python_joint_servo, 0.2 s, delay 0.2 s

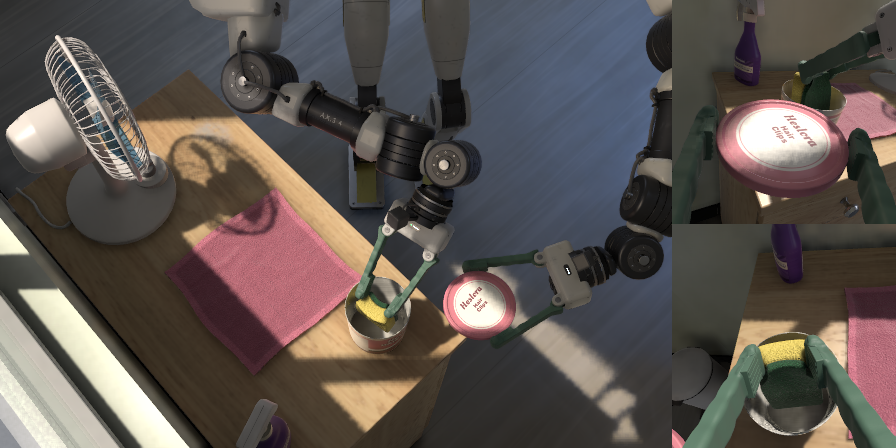R joints 84 7 -66 77 1 -103 87, 758 -139 149, 60 -50 -62, -64 -77 0, 39. L joints 93 19 -82 44 -19 49 -128, 775 29 136, 20 -96 -19, -98 -20 0, 117. Torso joints 451. Camera 1212 -197 1379, -43 0 -90, 7 100 -3
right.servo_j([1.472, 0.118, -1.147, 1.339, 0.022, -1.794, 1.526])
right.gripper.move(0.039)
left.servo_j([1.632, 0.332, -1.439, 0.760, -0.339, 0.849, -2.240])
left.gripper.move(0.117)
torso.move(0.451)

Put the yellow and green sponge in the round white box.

right.servo_j([1.452, 0.113, -1.191, 1.291, 0.040, -1.742, 1.560])
right.gripper.move(0.071)
left.gripper.move(0.108)
